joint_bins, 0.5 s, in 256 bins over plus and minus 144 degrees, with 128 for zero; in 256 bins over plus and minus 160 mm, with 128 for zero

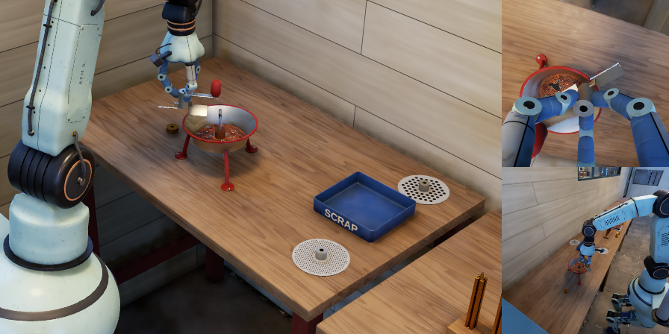R joints -20 3 108 -4 59 -53, 380 130 210, 1 -1 -100, 28 96 0, 16, tips 0 -17 147, 13 8 145, -13 9 146. Torso joints 226. Base. Camera -658 -1165 1102, 58 60 -55, 73 -68 2

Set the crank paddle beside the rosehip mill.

121 126 141 126 117 133 28 128 128 128 128 128 128 128 128 127 128 128 128 128
